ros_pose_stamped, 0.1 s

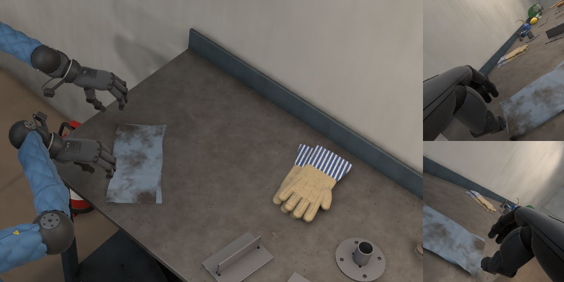R 467 158 989, 40 1 -92, 91 -12 39, 37, tips 17 20 124, 26 73 125, 6 73 124, -15 74 121. L 494 372 990, 39 -9 -92, -92 7 -40, 37, tips 17 -20 123, 26 -74 124, 6 -73 125, -15 -73 121. Camera 545 -973 2427, 11 64 -76, 99 -8 8
right_pose: {position: {x: 0.4667, y: 0.1582, z: 0.9886}, orientation: {x: 0.731, y: 0.651, z: 0.156, w: 0.129}}
right_gripper: {position: 0.0368}
right_thumb: {thumb_x: 0.0167, thumb_y: 0.0201, thumb_z: 0.1238}
right_index: {index_x: 0.0259, index_y: 0.0734, index_z: 0.1249}
right_middle: {middle_x: 0.0056, middle_y: 0.0733, middle_z: 0.1242}
right_ring: {ring_x: -0.0150, ring_y: 0.0737, ring_z: 0.1212}
left_pose: {position: {x: 0.4942, y: 0.3725, z: 0.9898}, orientation: {x: -0.660, y: 0.724, z: -0.166, w: 0.117}}
left_gripper: {position: 0.0373}
left_thumb: {thumb_x: 0.0170, thumb_y: -0.0197, thumb_z: 0.1233}
left_index: {index_x: 0.0260, index_y: -0.0736, index_z: 0.1243}
left_middle: {middle_x: 0.0056, middle_y: -0.0733, middle_z: 0.1249}
left_ring: {ring_x: -0.0149, ring_y: -0.0733, ring_z: 0.1206}

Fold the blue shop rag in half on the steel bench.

right_pose: {position: {x: 0.4646, y: 0.1581, z: 1.0180}, orientation: {x: 0.735, y: 0.654, z: 0.141, w: 0.113}}
right_gripper: {position: 0.0367}
right_thumb: {thumb_x: 0.0166, thumb_y: 0.0202, thumb_z: 0.1238}
right_index: {index_x: 0.0256, index_y: 0.0734, index_z: 0.1249}
left_pose: {position: {x: 0.4916, y: 0.3713, z: 1.0188}, orientation: {x: -0.661, y: 0.729, z: -0.149, w: 0.096}}
left_gripper: {position: 0.0375}
left_thumb: {thumb_x: 0.0171, thumb_y: -0.0192, thumb_z: 0.1231}
left_ring: {ring_x: -0.0153, ring_y: -0.0733, ring_z: 0.1206}
